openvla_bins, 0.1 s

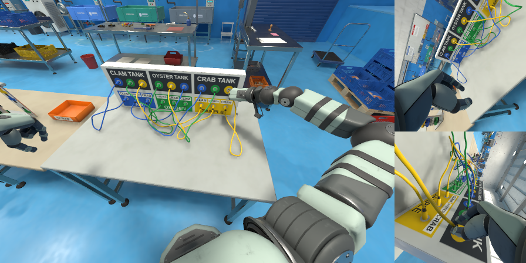R 179 -173 670, 2 -21 98, -99 -13 -1, 0, tips 10 30 105, 18 44 106, 6 38 53, -8 36 47. L -417 30 344, -20 64 74, -5 75 -66, 11, tips 13 -23 104, 13 -56 105, 6 -36 63, -8 -34 56. Base. Head -22 48. Camera 1358, 0 -67 -75

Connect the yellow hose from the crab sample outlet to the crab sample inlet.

128 127 128 128 128 128 0 128 128 128 128 128 128 128 128 128 128 128 128 128 128 128 128 128 128 35 128 128 128 128 128 128 128 128 128 128 128 128 128 128 128 128 128
